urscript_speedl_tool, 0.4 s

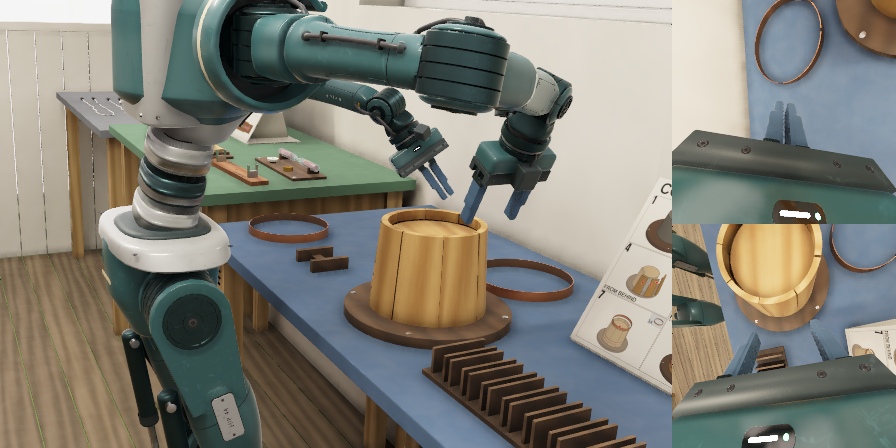R 248 308 1170, -19 90 39, 90 0 44, 71. L 237 373 1567, 61 78 -10, -79 60 -14, 5. Base. Camera 1330, 1 28 96, 100 -4 0

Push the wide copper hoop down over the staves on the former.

speedl(in_tool([-0.003, -0.001, -0.001, 0.00, 0.00, 0.00]), a=5) # right
rq_move(91) # right
speedl(in_tool([0.062, -0.041, 0.196, 0.05, 0.08, -0.03]), a=5) # left
rq_move(238) # left
set_base([0.000, 0.000, 0.000])
